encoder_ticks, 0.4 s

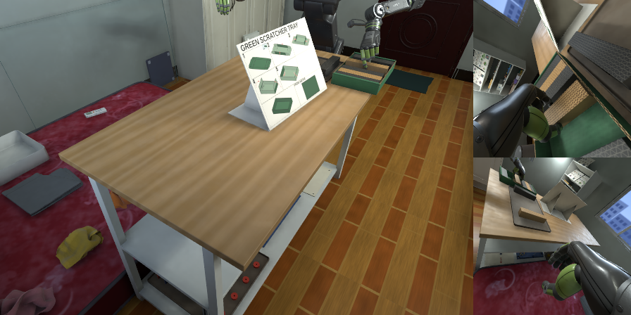R joints -6 56 32 109 94 -86 -38, 377 -398 926, 10 13 -99, 69 70 16, 36, tips 15 21 124, 21 72 125, 4 72 125, -12 73 122, -27 74 109. L joints 41 72 -52 107 38 -59 34, 498 427 833, 6 31 -95, -100 6 -4, 20, tips 15 -23 124, 16 -71 125, 7 -45 63, -10 -43 56, -22 -41 51. Torso joints 372. Base. Camera 1966 592 1384, -67 -39 -63, -50 87 0
1977,2686,2412,3292,3115,1073,1619,36,15,21,124,21,72,125,4,72,125,-12,73,122,-27,74,109,2509,2873,1455,3263,2475,1382,2432,20,15,-23,124,16,-71,125,7,-45,63,-10,-43,56,-22,-41,51,372,0,0,2048

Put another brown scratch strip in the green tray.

1977,2686,2412,3292,3115,1073,1619,36,15,20,124,21,73,125,4,72,125,-12,73,122,-27,74,109,2495,2866,1451,3253,2459,1398,2441,5,16,-37,121,17,-58,123,7,-45,63,-11,-43,56,-21,-40,52,372,0,0,2048
